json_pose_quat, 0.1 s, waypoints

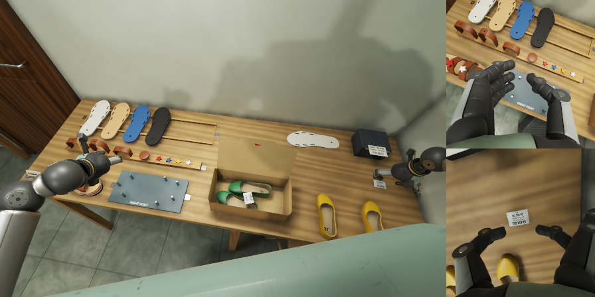R 372 -731 845, 14 -8 -99, -51 -86 0, 47, tips 0 -33 129, 23 103 129, 0 32 131, -23 103 129. L 552 302 1019, 67 -2 -75, -2 -100 0, 20, tips 0 20 145, 23 -18 147, 0 -18 147, -23 -18 147. Base. Head -10 56. Camera 123 -14 1630, 55 -10 -83, -17 -99 0
{"right": {"position": [0.372, -0.731, 0.845], "rotation": [0.020, 0.961, -0.264, 0.078], "gripper": 0.047, "thumb": [0.000, -0.033, 0.129], "index": [0.023, 0.103, 0.129], "middle": [0.000, 0.032, 0.131], "ring": [-0.023, 0.103, 0.129]}, "left": {"position": [0.552, 0.302, 1.019], "rotation": [0.006, 0.934, -0.009, 0.356], "gripper": 0.020, "thumb": [0.000, 0.020, 0.145], "index": [0.023, -0.018, 0.147], "middle": [0.000, -0.018, 0.147], "ring": [-0.023, -0.018, 0.147]}, "base": [0.000, 0.000, 0.000], "head": [-0.173, 0.976]}

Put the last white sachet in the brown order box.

{"right": {"position": [0.377, -0.730, 0.816], "rotation": [0.019, 0.973, -0.216, 0.078], "index": [0.023, 0.102, 0.130], "ring": [-0.023, 0.102, 0.129]}, "left": {"thumb": [0.000, 0.020, 0.144]}, "base": [0.000, 0.000, 0.001], "head": [-0.161, 0.969]}
